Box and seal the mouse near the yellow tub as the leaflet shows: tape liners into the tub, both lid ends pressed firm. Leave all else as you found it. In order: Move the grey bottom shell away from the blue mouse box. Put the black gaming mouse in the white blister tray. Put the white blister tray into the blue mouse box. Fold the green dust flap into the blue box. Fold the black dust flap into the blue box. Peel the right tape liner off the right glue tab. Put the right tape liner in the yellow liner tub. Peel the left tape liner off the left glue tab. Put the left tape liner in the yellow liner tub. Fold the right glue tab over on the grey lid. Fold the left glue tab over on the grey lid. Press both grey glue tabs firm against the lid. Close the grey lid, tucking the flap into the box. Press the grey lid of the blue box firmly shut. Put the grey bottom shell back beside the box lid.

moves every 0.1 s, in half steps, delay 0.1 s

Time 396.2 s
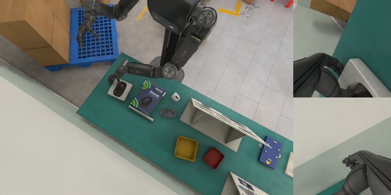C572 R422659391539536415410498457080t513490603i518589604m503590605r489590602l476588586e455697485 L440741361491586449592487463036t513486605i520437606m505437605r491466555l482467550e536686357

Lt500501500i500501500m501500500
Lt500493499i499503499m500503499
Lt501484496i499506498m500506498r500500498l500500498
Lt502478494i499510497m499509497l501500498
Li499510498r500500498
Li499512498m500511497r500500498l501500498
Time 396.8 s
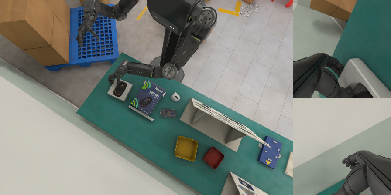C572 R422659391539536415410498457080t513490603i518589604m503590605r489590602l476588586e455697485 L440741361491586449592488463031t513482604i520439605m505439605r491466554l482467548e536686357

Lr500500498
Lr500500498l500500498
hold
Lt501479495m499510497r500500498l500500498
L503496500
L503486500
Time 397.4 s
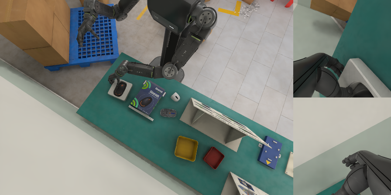C572 R422659391539536415410498457080t513490603i518589604m503590605r489590602l476588586e455697485 L440741361491586449592488463030t513482604i520440605m505439605r492466550l482467545e536686357

L503474500r500499498l500499499
L503456500
L503442500
L503430500
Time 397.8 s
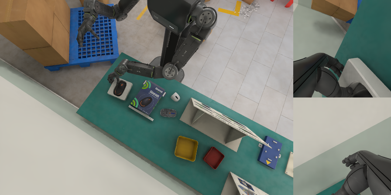C572 R422659391539536415410498457080t513490603i518589604m503590605r489590602l476588586e455697485 L440737362491586449592488463030t513482605i520440605m505440605r492465548l482466544e536686356

L503422500t501479494r500499499l500499499
L503418500
L503426500
L503450500
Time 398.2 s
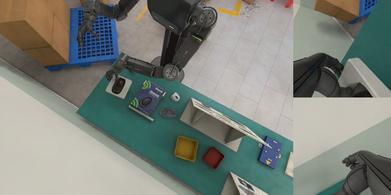C572 R422659391539536415410498457080t513490603i518589604m503590605r489590602l476588586e455697485 L440724362491586449592488463030t513482605i520440605m505440605r492464548l482465543e536682352

L504476499500500500500
hold
hold
hold
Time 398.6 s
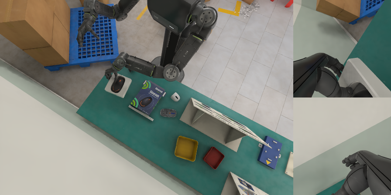C572 R422659391539536415410498457080t513490603i518589604m503590605r489590602l476588586e455697485 L440720361491586450592488463030t513482605i520439605m505440605r492464547l482465543e536680351

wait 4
B499502501
B495508504
L504498499 B488519509
B481530514
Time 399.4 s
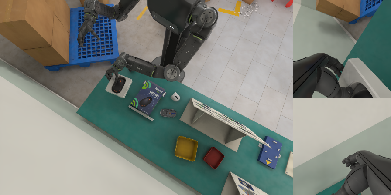C572 R424660390540536416410498457080t513490603i518589604m503590605r489590602l476588586e456697485 L442720360492586449592488464030t513482605i520439605m505440605r492464547l482465543e538680350

B475540519
B469548523
B466553526
B464556527
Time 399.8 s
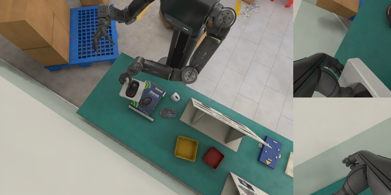C572 R453659378545536418413498451080t513490603i518589604m503590605r489590602l476588586e478697474 L473720349495586449595488470030t513482605i520439605m505440605r492464547l482465543e569680345

B465555527
B466552525
B470547523
Lt500479494 B475540519
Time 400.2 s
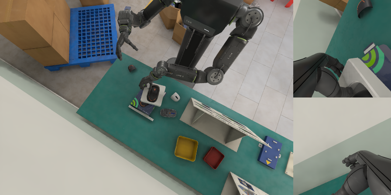C572 R480659368550536422416498445080t513490603i518589604m503590605r489590602l476588586e496697467 L502720341498586449596488476030t513482605i520439605m505440605r492464547l482465543e594680344

B481530515
B488519510
hold
hold
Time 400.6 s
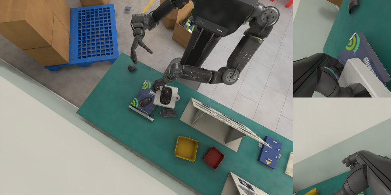C572 R497659363553537424419497442080t513490603i518589604m503590605r489590602l476588586e511697461 L520720336499586449597489480030t513482605i520440605m505439605r492464547l482465543e614680343

hold
hold
hold
hold
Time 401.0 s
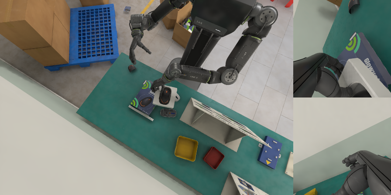C572 R495660363553536424418498442080t513490603i518589604m503590605r489590602l476588586e511697461 L518720337500586449597488480030t512482605i520440605m505439605r492464547l482465543e615680343

hold
hold
hold
hold
